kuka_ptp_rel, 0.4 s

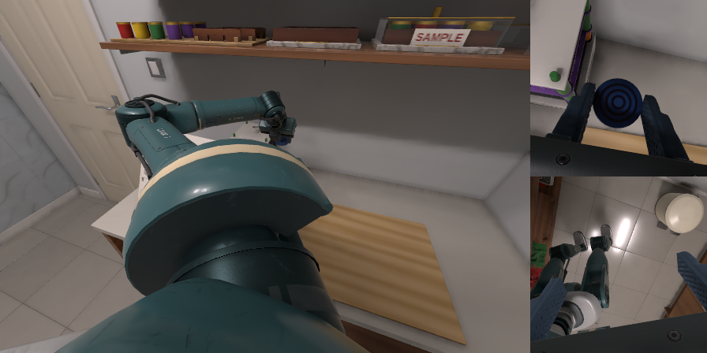R joints 10 131 22 115 -39 97 -146, 284 -305 477, 0 0 -100, 0 -100 0, 110. L joints 90 122 -93 105 -120 58 50, 257 721 244, 35 54 -77, 84 -54 1, 46. Torso joints 488. Base. Head 77 38. Camera 49 84 589, 18 77 -62, 97 -22 0

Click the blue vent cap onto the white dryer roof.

L: PTP_REL {A1 -0.42, A2 1.83, A3 2.12, A4 -15.18, A5 12.11, A6 -5.21, A7 -20.08}
L: GRIP(36.3)
